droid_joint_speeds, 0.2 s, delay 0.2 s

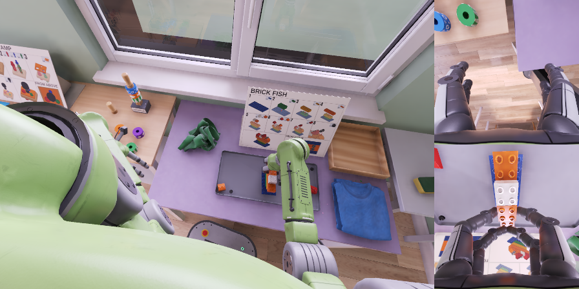R joints -15 -21 50 63 30 -99 -59, 464 -95 89, 16 3 -99, -25 97 -1, 26, tips 18 -20 146, 18 22 146, -18 6 142, -18 -6 142. L joints 58 -48 76 76 48 -131 80, 234 445 196, 0 0 -100, 0 -100 0, 126, tips 18 74 147, 18 -74 147, -18 -74 147, -18 74 147. Torso joints 827. Base. Camera 92 24 895, 43 16 -89, 35 -94 0

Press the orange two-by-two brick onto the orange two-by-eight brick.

[0.01, -0.02, 0.00, 0.03, -0.02, 0.02, -0.02, 0.91, 0.000, 0.000, 0.000, 0.000, 0.000, 0.000, 0.000, 0.000, 0.000, 0.000, 0.000, 0.000, 0.00, 0.00, 0.00, 0.00, 0.00, 0.00, 0.00, 0.00, 0.000, 0.000, 0.000, 0.000, 0.000, 0.000, 0.000, 0.000, 0.000, 0.000, 0.000, 0.000, 0.001, 0.000, 0.000, 0.00]
